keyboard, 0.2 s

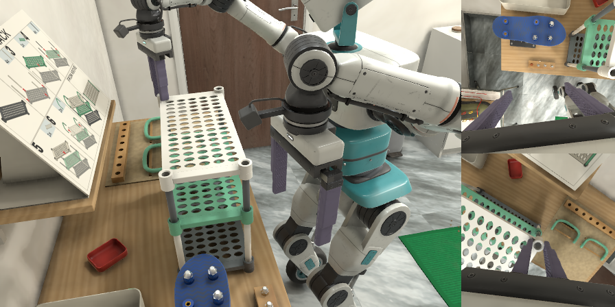R -219 447 982, -1 100 -1, -54 1 84, 26. L 94 441 476, 0 100 0, -39 0 92, 128. Base. Camera 786, -3 56 83, 100 5 0

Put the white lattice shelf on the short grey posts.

R> z20
